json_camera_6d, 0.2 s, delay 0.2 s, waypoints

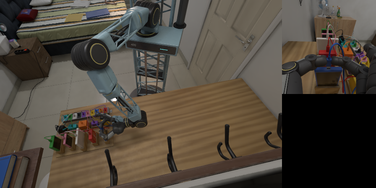R -266 229 869, -95 28 16, -14 -80 58, 5, tips 0 -16 156, 30 95 176, 0 13 158, -30 95 176. Camera 1016, -4 -58 -81
{"arm": {"position": [-0.266, 0.229, 0.869], "rotation": [-0.285, -0.529, -0.799, -0.137, -0.803, 0.580], "gripper": 0.005, "thumb": [0.000, -0.016, 0.156], "index": [0.030, 0.095, 0.176], "middle": [0.000, 0.013, 0.158], "ring": [-0.030, 0.095, 0.176]}}

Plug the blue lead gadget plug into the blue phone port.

{"arm": {"position": [-0.266, 0.234, 0.875], "rotation": [-0.294, -0.522, -0.801, -0.142, -0.804, 0.577], "gripper": 0.000, "thumb": [0.000, 0.002, 0.145], "index": [0.030, 0.095, 0.176], "middle": [0.000, -0.016, 0.138], "ring": [-0.030, 0.096, 0.176]}}
